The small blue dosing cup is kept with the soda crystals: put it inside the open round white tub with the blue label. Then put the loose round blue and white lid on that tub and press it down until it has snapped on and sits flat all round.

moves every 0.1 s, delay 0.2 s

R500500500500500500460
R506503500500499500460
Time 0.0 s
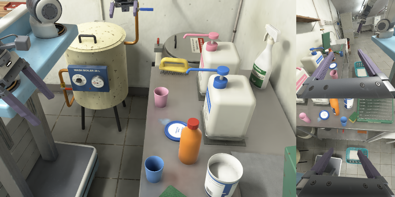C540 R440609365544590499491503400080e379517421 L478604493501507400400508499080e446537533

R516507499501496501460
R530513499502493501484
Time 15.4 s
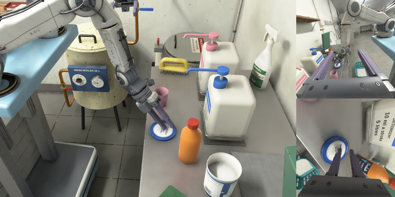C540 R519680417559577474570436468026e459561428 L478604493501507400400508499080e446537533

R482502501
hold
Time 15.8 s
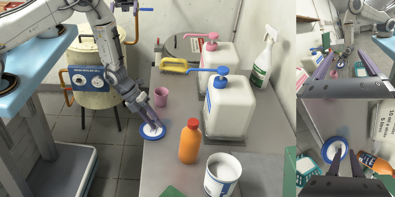C540 R511680418559577474570436468026e457559429 L478604493501507400400508499080e446537533

hold
R499498500
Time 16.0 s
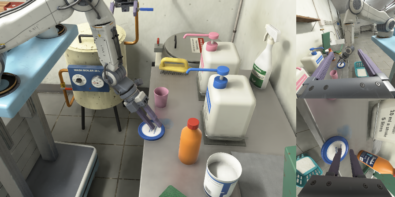C540 R510680418559577474570436468026e457559429 L478604493501507400400508499080e446537533

R499494500
R499489500499500499500
R499485501498500497500
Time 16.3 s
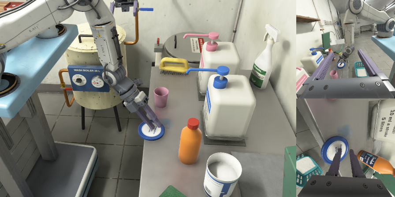C540 R510680418558577474570436468026e457559429 L478604493501507400400508499080e446537533

R495486503495500493500
R491489504493500489500
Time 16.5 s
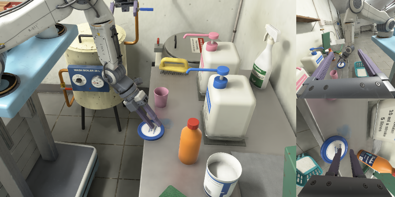C540 R510677418559576473569435469026e456557429 L478604493501507400400508499080e446537533

R483492507492500485500
R476495510491499483500
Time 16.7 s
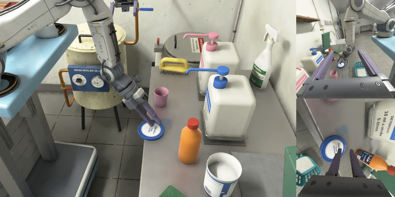C540 R509675418562573471567431471026e455557432 L478604493501507400400508499080e446537533

R470498513491498482500
R468500513491498481500
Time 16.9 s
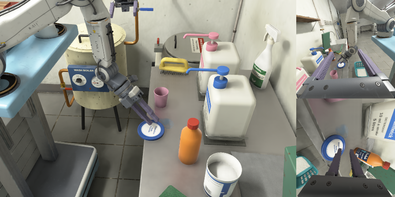C540 R506674419569565468560424474026e454560438 L478604493501507400400508499080e446537533

R468505512491497481500
R470510510491496480500
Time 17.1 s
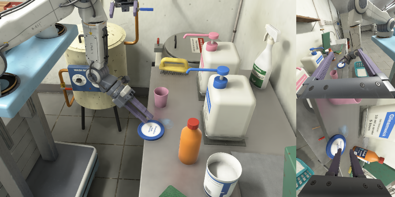C540 R500673422576555465551417479026e453567447 L478604493501507400400508499080e446537533

R476516507492495480500
R481519505493495480500
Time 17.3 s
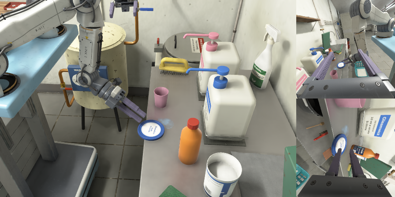C540 R495674424582544464542410485026e451577456 L478604493501507400400508499080e446537533

R485521502493495480500
R489520501494495481500
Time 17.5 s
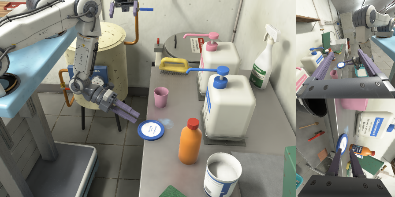C540 R490677425588532465530405490026e449590462 L478604493501507400400508499080e446537533

R493516499495496483500
R498510498496496485500
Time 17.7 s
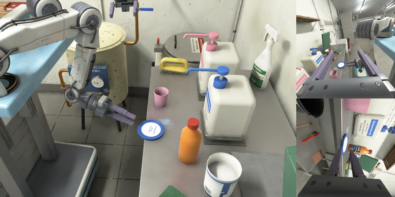C540 R488681425592519467519402495026e447603464 L478604494501507400400508499080e446537533

R505505497497498489500
R511503496498499494500
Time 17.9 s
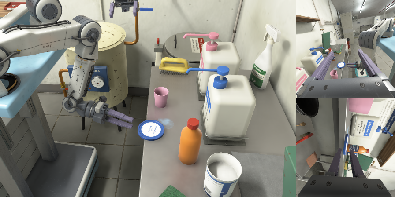C540 R487684425595509469508400498026e446612464 L478604493501507400400508499080e446537533

R510501497
R506501498500499499500
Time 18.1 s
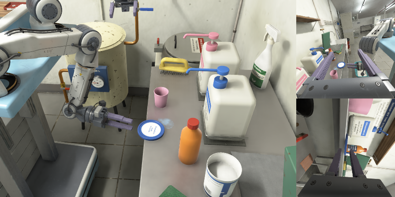C540 R488685425595502470502400500026e447616462 L478604493501507400400508499080e446537533

hold
hold
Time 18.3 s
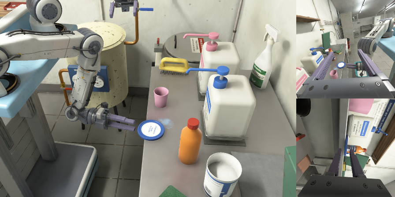C540 R490685424595500470501400501026e448616460 L478604493501507400400508499080e446537533

R500499500
hold
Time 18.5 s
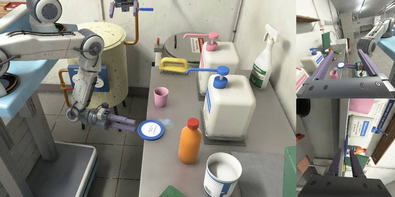C540 R490685424596500471500400500026e449616460 L478604493501507400400508499080e446537533

R503499499
R506499498
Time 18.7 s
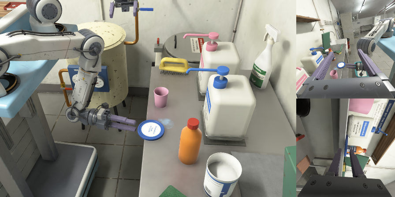C540 R490685424596500471500400500026e449616460 L478604493501507400400508499080e446537533

R509499497
R508499497
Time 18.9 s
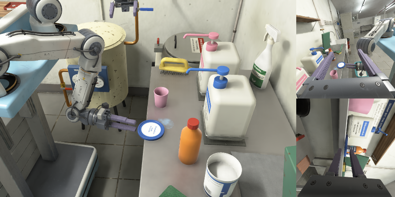C540 R491685424596500471500400500026e449616459 L478604493501507400400508499080e446537533

R506499498
hold
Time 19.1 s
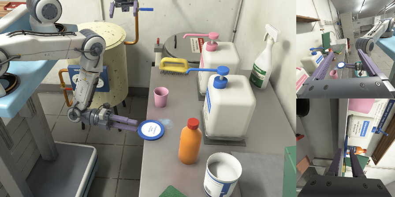C540 R493685423596500470500400500026e451615457 L478604493501507400400508499080e446537533

hold
hold
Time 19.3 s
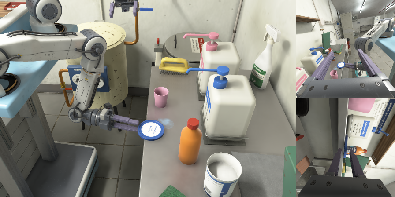C540 R493684423596500471500400500026e452615457 L478604493501507400400508499080e446537533

R499500500500501500492
hold
R500500500500500500492
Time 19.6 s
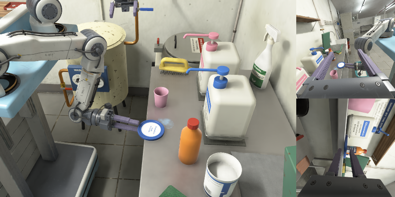C540 R493684423596500471500400500026e451615457 L478604493501507400400508499080e446537533

hold
R500500500500500500495
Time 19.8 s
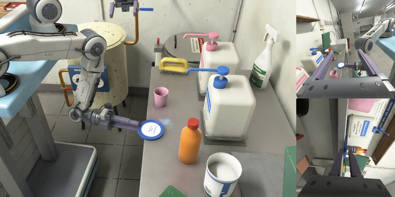C540 R493684423595500470500400500011e451615457 L478604494501507400400508499080e446537533

hold
hold
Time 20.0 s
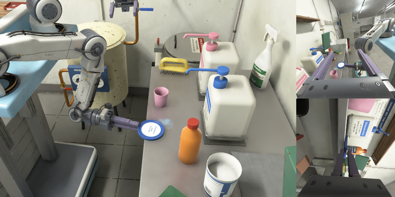C540 R493684423595500470500400500008e451615457 L478604493501507400400508499080e446537533

hold
R500495500500500500497
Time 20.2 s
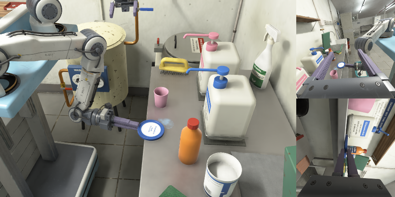C540 R493684423595500470500400500008e451615457 L478604493501507400400508499080e446537533

R500490499
R501481496501501502500
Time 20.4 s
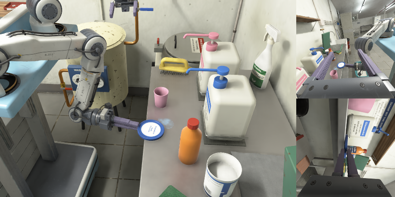C540 R493684423595500470500400500008e451615457 L478604493501507400400508499080e446537533

R502474491501502504500
R505468479502504507500
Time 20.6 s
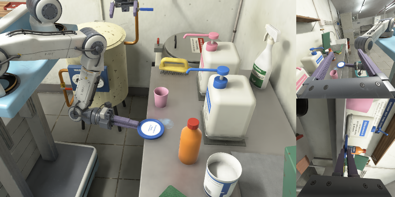C540 R493681423595501470501400500008e452612457 L478604493501507400400508499080e446537533

R507465465502507509500
R509466454502508509500
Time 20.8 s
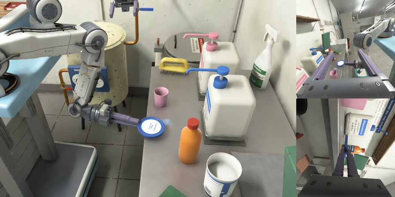C540 R494676420595505468505400499008e454604455 L478604494501507400400508499080e446537533

R509467449502509509500
R510469446502508508500
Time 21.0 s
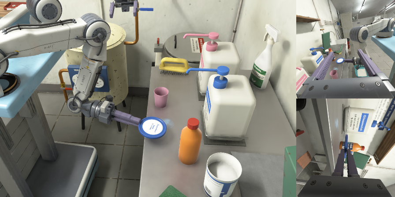C540 R496670412592511463511401497008e459594448 L478604494501507400400508499080e446537533

R510470445502508506500
R512472445502507505500
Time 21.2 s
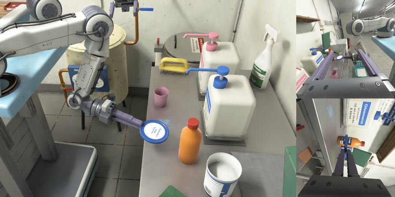C540 R498664403590516459516401495008e463585438 L478604494501507400400508499080e446537533

R514472446502507504500
R520473448502505503500
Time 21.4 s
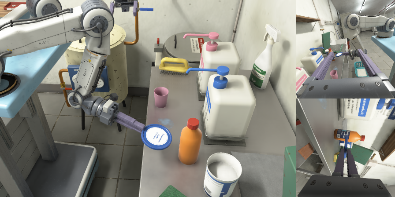C540 R500659393587520455519402493008e465576427 L478604494501507400400508499080e446537533

R526474451
R534475456
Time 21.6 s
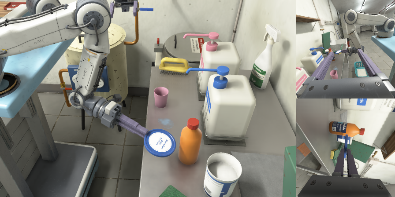C540 R503654383585522452521403491008e464568416 L478604494501507400400508499080e446537533

R542477462501498500500
R549481470501496500500
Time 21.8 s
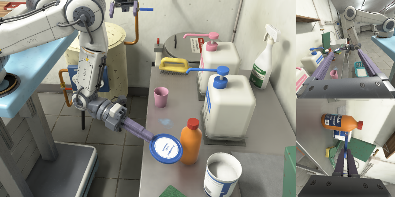C540 R509650375584523452521403491008e462562406 L478604493501507400400508499080e446537533

R554485475501494499500
R558489481501493499500
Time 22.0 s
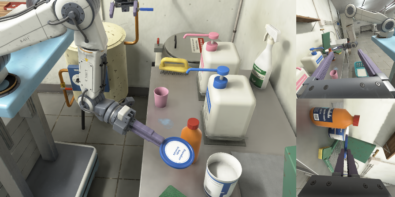C540 R517646369585523453521403490008e460558399 L478604493501507400400508499080e446537533

R559493485501492500500
R555499489501491500500
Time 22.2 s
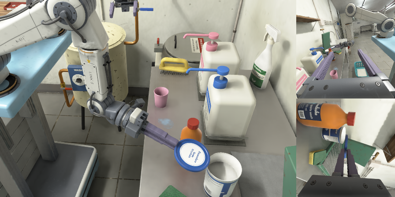C540 R527644365587523457521403491008e459557395 L478604493501507400400508499080e446537533

R547505492501491501500
R532513496501493501500
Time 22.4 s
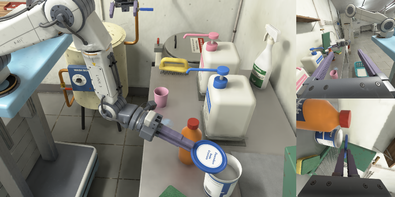C540 R538643363589523462521403491008e459559392 L478604493501507400400508499080e446537533

R517517499501495501500
R506514501
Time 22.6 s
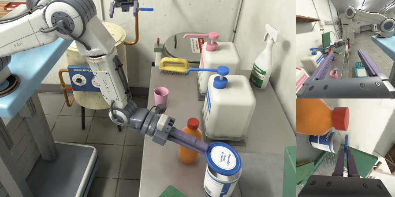C540 R545645362591524466522403492008e460562390 L478604493501507400400508499080e446537533

hold
hold
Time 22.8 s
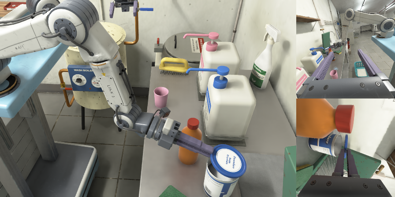C540 R546648362592524468523403492008e461564389 L478604493501507400400508499080e446537533

R500501500
hold
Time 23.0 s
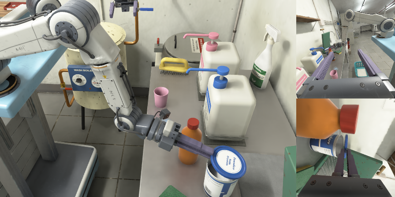C540 R546648362592524468523403492008e461565389 L478604493501507400400508499080e446537533

hold
R499500499
R499501498
R499503498
R500505499
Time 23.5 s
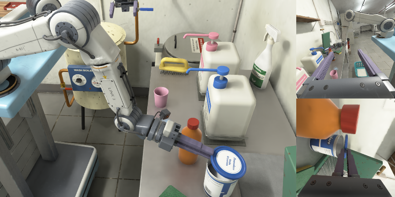C540 R546648362592524468523403492008e461565389 L478604493501507400400508499080e446537533

R500506500
R500507500
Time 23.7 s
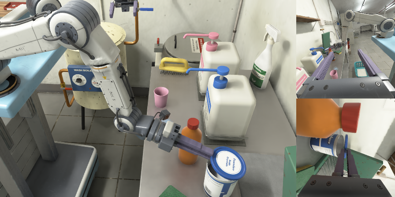C540 R546649362592524468523403492008e461566389 L478604493501507400400508499080e446537533

R500507500
R498505501500500499500
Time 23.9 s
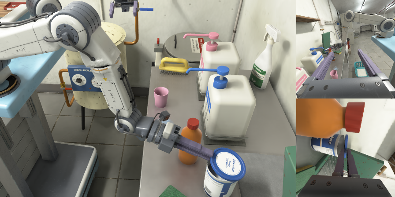C540 R546650362592524468523403492008e462567388 L478604493501507400400508499080e446537533

R496503502
R494502502500500499500
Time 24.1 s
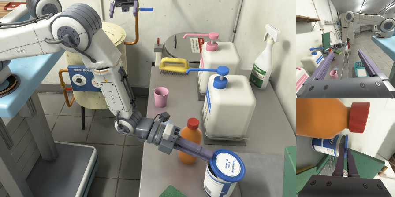C540 R546651362592524468523403492008e462568388 L478604493501507400400508499080e446537533

R494502502499500498500
R496504501498500496500
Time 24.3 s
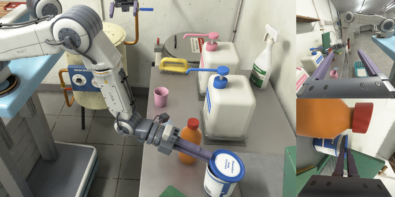C540 R545652362592523468522403492008e462568388 L478604493501507400400508499080e446537533

R497505501498500495500
R498505501498500495500
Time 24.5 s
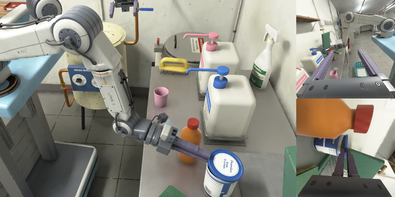C540 R544652362592521468520402493008e463570388 L478604493501507400400508499080e446537533

R498505501498500495500
R498505501498500494500
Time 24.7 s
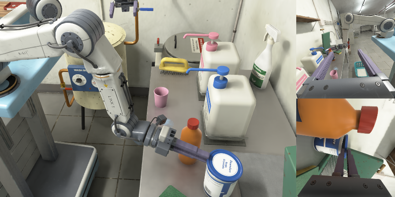C540 R544653362593518468517402494008e464572388 L478604493501507400400508499080e446537533

R498505500498500494500
R498505500498500494500
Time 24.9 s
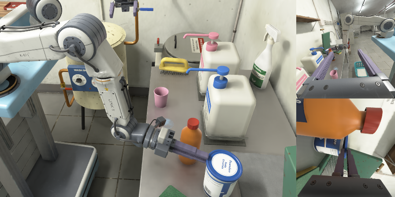C540 R544654363594515468514401495008e465575388 L478604493501507400400508499080e446537533

R498505500498500494500
R498505500498500494500
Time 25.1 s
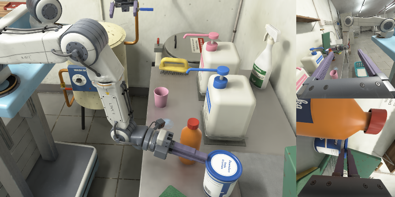C540 R544655363594511468510401497008e465578388 L478604493501507400400508499080e446537533

hold
hold
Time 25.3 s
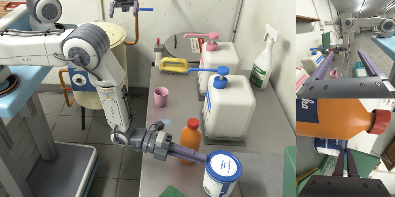C540 R543656363594507468506400498008e466581388 L478604493501507400400508499080e446537533

hold
R500500500500500500518
